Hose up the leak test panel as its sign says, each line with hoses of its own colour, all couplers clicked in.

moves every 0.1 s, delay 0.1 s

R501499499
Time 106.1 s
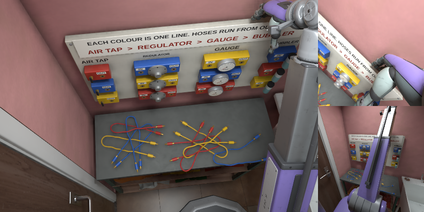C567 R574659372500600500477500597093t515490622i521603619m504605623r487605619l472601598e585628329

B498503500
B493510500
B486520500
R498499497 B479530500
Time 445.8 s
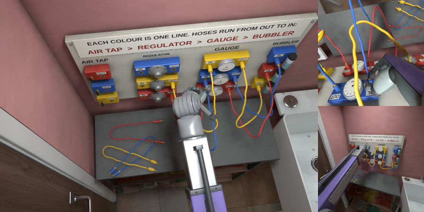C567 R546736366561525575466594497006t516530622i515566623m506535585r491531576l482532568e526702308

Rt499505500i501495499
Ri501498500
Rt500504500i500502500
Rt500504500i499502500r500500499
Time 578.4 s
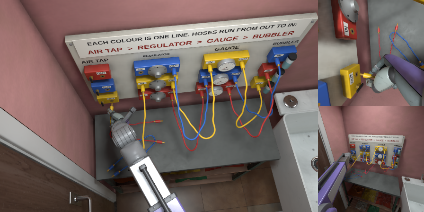C567 R453763356433526570540591504000t515541621i515565623m507533570r492529564l483531556e485726295

hold
R501496501
R501493503
R501494503
hold
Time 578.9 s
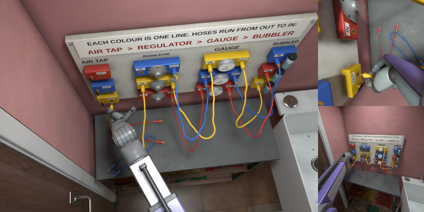C567 R453762357433526570540591504000t515541621i515565623m507533570r492529564l483531556e485725296

hold
R501499499
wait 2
R502499500
R502499502
R502499503
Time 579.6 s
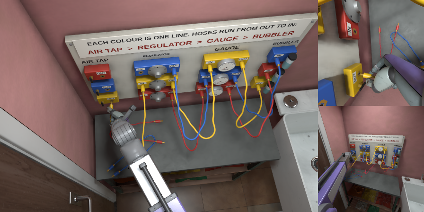C567 R453762357433526570540591504000t515541621i515565623m507533570r492529564l483531556e485725296

R501498503
R501498502
R502498502
R502499502
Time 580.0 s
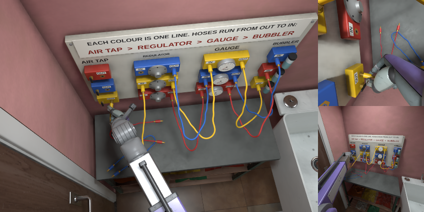C567 R453761358433526570540591504000t514541621i515565623m507533570r492529564l483531556e485725298

R501499502t503512495i502487497
Rt503514494i502484496
Rt504517492i503481495
Rt504519491i503478494
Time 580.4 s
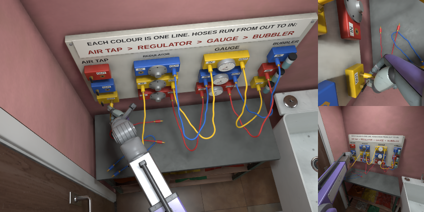C567 R453762359433526570540591504000t514541621i515565623m507533570r492529564l483531556e485725298

Rt505522489i504476493
Rt505524487i505473491
R501499500t505525487i505472490
R501499499
hold
